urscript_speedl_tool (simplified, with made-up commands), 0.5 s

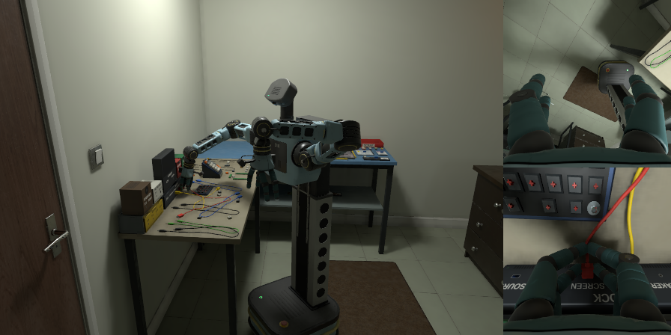R -399 768 1950, -20 98 3, -12 0 -99, 0, tips 19 -4 128, 19 6 128, -19 15 131, -19 -14 131. L 30 464 1149, 0 100 0, -46 0 89, 112, tips 19 66 131, 19 -66 131, -19 -66 131, -19 66 131. Base. Camera 1600, 0 31 95, 100 1 0

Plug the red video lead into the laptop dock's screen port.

right: speedl(in_tool([0.002, 0.001, -0.001, 0.00, 0.00, 0.00]), a=5)
right: rq_move(254)
right: set_thumb([0.001, -0.003, 0.003])
right: set_index([0.000, 0.003, 0.005])
right: set_middle([0.000, 0.003, 0.005])
right: set_ring([0.000, -0.001, 0.003])
left: speedl(in_tool([0.000, -0.001, 0.000, 0.00, 0.00, 0.00]), a=5)
left: rq_move(0)
left: set_thumb([0.000, 0.000, 0.000])
left: set_index([0.000, 0.000, 0.000])
left: set_middle([0.000, 0.000, 0.000])
left: set_ring([0.000, 0.000, 0.000])
set_base([-0.001, 0.000, -0.001])
